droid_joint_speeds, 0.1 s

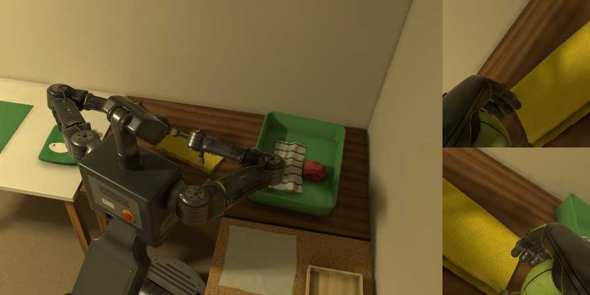R joints 81 24 -93 121 42 -90 94, 423 -13 856, 1 2 -100, 100 7 1, 48, tips 15 15 125, 21 78 125, 4 78 126, -12 78 122, -28 81 109. L joints 84 65 -97 133 45 -68 72, 418 214 853, 0 0 -100, -100 9 0, 49, tips 15 -15 124, 21 -79 126, 4 -79 126, -13 -79 122, -27 -81 110. Torso joints 350. Base. Camera -639 -713 2248, 59 35 -72, 53 -85 2

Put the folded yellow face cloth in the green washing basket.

[0.01, 0.00, 0.02, 0.02, 0.03, -0.02, 0.00, 0.50, 0.000, 0.000, 0.000, 0.000, 0.000, 0.000, 0.000, 0.000, 0.000, 0.000, 0.000, 0.000, 0.000, 0.000, 0.000, 0.02, 0.01, 0.03, 0.01, 0.05, -0.02, -0.02, 0.49, 0.000, 0.000, 0.000, 0.000, 0.000, 0.000, 0.000, 0.000, 0.000, 0.000, 0.000, 0.000, 0.000, 0.000, 0.000, 0.000, 0.000, 0.000, 0.00]
